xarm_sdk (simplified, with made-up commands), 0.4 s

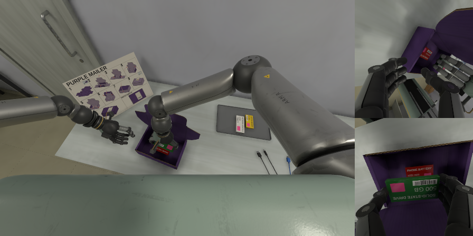R 365 67 116, 2 2 -100, 41 91 3, 105, tips 0 -63 145, 23 60 147, 0 60 147, -23 60 147. L 392 253 134, -8 -58 -81, 16 -81 56, 30, tips 0 25 145, 23 -23 147, 0 -23 147, -23 -23 146. Base. Head 0 60. Camera 122 4 802, 50 0 -87, 0 -100 0
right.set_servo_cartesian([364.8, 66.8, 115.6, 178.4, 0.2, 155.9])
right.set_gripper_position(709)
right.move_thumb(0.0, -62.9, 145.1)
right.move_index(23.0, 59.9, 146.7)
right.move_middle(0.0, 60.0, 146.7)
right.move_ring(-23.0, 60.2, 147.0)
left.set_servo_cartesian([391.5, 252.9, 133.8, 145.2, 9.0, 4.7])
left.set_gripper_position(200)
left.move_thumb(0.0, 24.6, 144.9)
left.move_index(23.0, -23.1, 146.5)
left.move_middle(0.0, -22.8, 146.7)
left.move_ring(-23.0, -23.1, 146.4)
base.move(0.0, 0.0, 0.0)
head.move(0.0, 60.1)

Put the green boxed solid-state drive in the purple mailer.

right.set_servo_cartesian([375.4, 87.5, 36.9, 178.1, 0.1, 158.4])
right.set_gripper_position(609)
right.move_thumb(0.0, -50.2, 147.2)
right.move_index(23.0, 53.5, 147.5)
right.move_middle(0.0, 52.3, 147.7)
right.move_ring(-23.0, 53.3, 147.8)
left.set_servo_cartesian([391.5, 252.2, 133.6, 145.3, 9.0, 4.7])
left.set_gripper_position(203)
left.move_thumb(0.0, 25.0, 144.8)
left.move_index(23.0, -23.2, 146.5)
left.move_middle(0.0, -23.3, 146.6)
left.move_ring(-23.0, -23.2, 146.4)
base.move(0.1, -0.1, 0.0)
head.move(0.2, 59.9)
